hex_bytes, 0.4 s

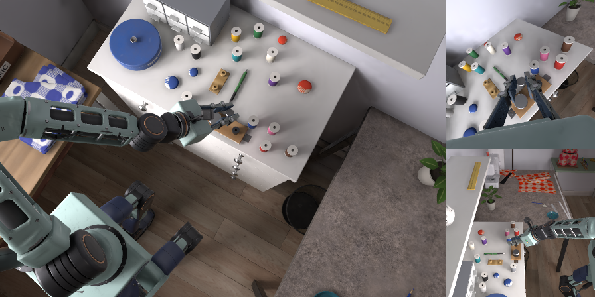R 14 901 268, 64 68 36, 48 2 -88, 23. Camera 1851, 0 98 18, 100 0 0

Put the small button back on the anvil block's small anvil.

75F9D386069E7FC939E86
